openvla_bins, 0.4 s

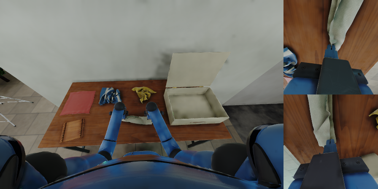R 64 193 835, -1 48 88, -5 -88 48, 2. L -157 203 861, 0 51 86, -3 86 -51, 2. Base. Camera 858, 0 -60 -80

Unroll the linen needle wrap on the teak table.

128 128 128 128 128 128 12 128 132 142 120 131 132 7 128 128 128
